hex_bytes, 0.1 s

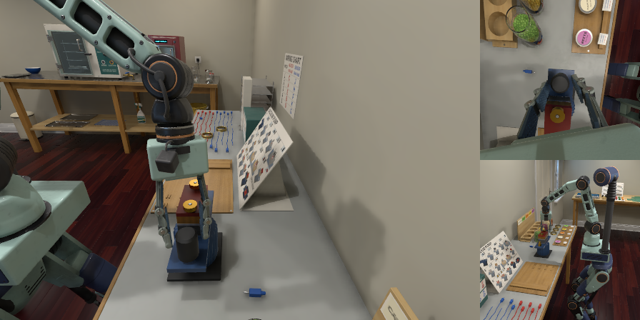R -94 328 317, 6 98 -20, -93 -2 -36, 56. Base. Camera 514, 2 47 88, 100 -3 0

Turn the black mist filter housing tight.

80880680283876260697F800800800
